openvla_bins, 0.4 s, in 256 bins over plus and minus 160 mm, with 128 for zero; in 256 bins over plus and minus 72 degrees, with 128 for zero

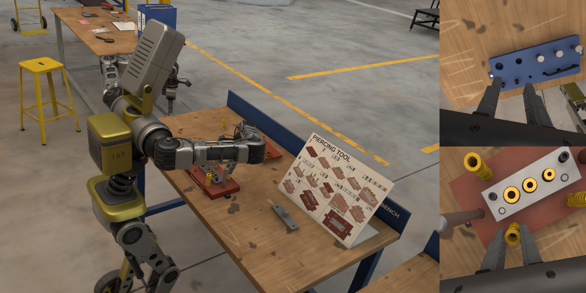R 42 101 1688, -34 85 41, -31 -51 80, 21. L -246 -190 1900, -10 85 51, 7 52 -85, 33. Base. Camera 1032, 10 -85 -51

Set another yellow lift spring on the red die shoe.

128 129 129 128 128 128 76 128 128 128 128 128 128 76 128 128 128
